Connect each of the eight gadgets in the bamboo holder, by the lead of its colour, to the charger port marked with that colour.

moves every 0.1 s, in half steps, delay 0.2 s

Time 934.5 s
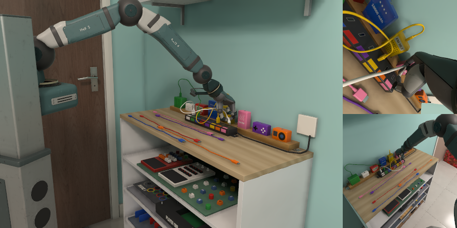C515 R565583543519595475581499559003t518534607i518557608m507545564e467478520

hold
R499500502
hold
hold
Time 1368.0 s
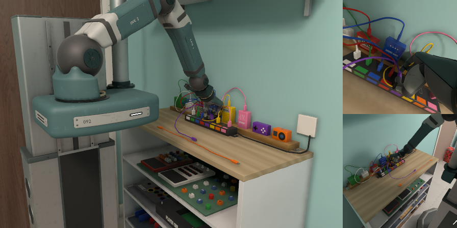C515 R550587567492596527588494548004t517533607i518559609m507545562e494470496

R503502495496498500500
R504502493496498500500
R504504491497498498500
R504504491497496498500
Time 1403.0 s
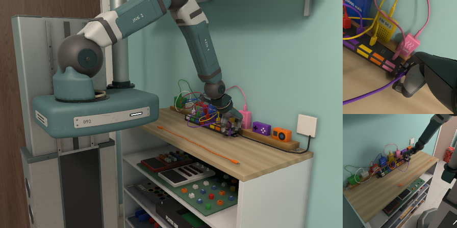C515 R564594529495599510590500544002t518533607i518557608m506544567e504467482

Ri501497498
Rt500504498m500500499
Rm500500498
Ri500496498m500500499
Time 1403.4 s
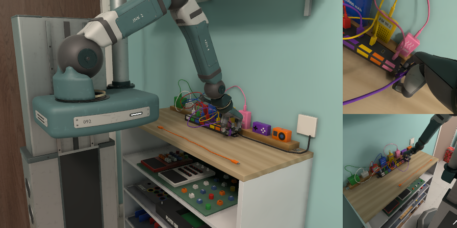C515 R564594529495599510590500544002t518534606i519557607m506544567e504467482

Rt500507497i501493497
Rt501511495i502489494m500500499
Rt501512495m500500498
Rt501513493i502488493
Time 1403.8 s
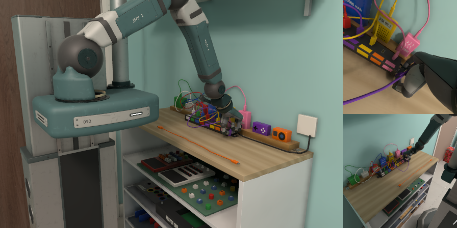C515 R564594529495599510590500544002t518534606i519557607m506544566e504467482

R500496500t501512494i502489494m500501498
R500492500
R499482497
R502468494498498499500m500500499
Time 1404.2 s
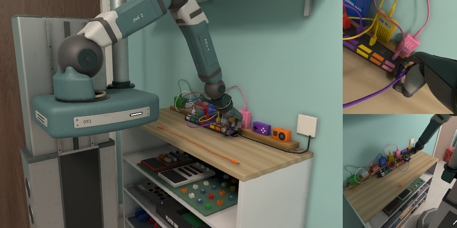C515 R564593529495599510590500544002t518534606i523556608m506545563e503467482

R508450488500496493500
R516436482501496487500
R528430478500494481500
R541434477500494478500
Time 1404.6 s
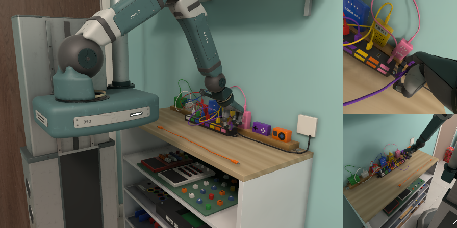C515 R566584527500600510589495545002t517534607i523556608m506545563e500460478

R556446476498496477500
R566460478498496477500
R573472483498496477500t503512494i498489493
R575480491498496477500
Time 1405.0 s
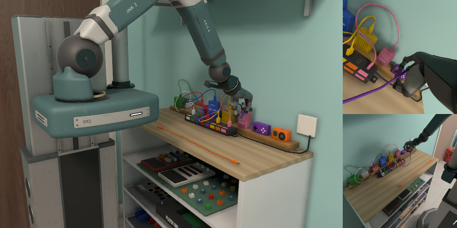C515 R578572522516598509585481549002t517534607i523556608m506545563e499456473

R571496505497494479500
R561510516497492479500
R536512514t503515492i499487491
Rt503517490i499485489
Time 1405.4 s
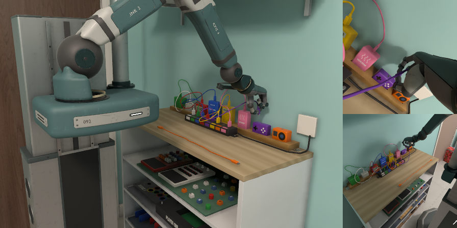C515 R593570523531595508579470553002t518534607i523556608m506545563e505462474

R500498500501500498500t503516491i500485490
Rt502513494i502489494m500500499
Rt502512494
hold
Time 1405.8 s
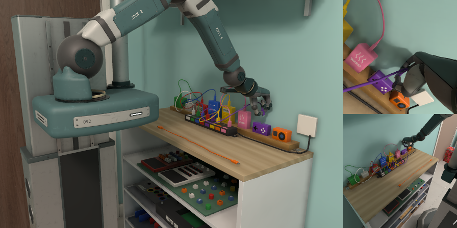C515 R595571524533594508578468553002t519534607i519557608m506545562e506464474

Ri500489493m500500501
hold
hold
hold
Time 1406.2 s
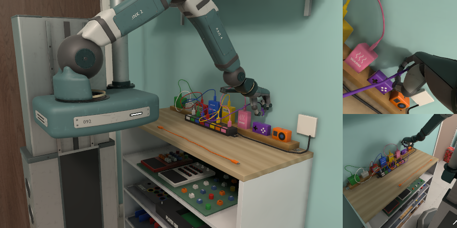C515 R595571524533594508578468553002t519534607i522557608m506545562e506464474

hold
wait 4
R500506500503502499500
R502514501504504500500t501509495i498491494
R502518501506504502500t501508496i498492495
